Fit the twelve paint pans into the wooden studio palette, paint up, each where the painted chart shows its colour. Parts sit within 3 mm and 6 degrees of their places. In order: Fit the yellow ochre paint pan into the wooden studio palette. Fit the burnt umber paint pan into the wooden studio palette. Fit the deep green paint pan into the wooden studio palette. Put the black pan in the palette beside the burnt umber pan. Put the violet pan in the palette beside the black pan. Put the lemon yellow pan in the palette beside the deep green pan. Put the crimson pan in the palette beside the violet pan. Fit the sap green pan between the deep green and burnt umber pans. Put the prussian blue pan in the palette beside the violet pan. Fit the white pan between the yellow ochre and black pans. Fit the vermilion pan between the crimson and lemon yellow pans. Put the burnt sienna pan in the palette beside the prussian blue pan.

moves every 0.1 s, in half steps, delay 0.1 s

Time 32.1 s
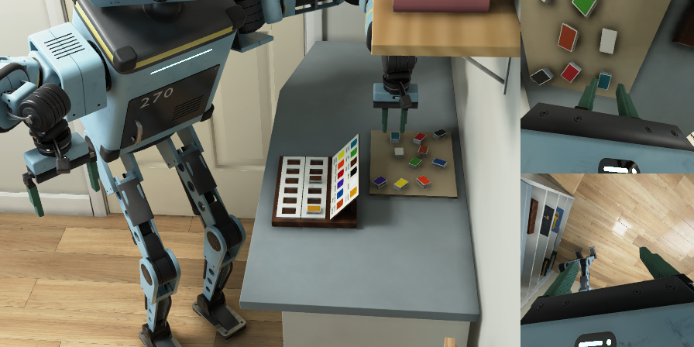C538 R394757563499600500419500441110e328705603 L573813690500600500401500510034e556742764

L510508503500500498500
L508514503
L504516501
L502518500
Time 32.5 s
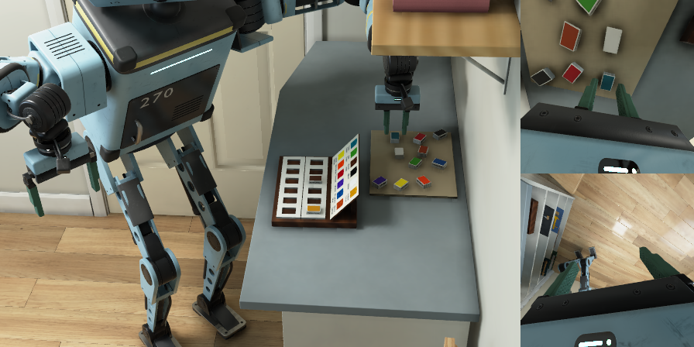C538 R394757563499600500419500441110e328705603 L574815690500600500401500510034e556742764

L500518500
L500512500
hold
hold
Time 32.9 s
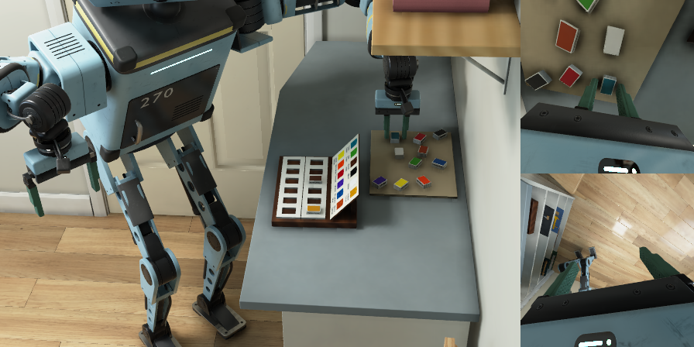C538 R394757562499600500419500441110e328705603 L574818690500600500401500510034e557743763

L500500500500500500482
hold
hold
hold
hold
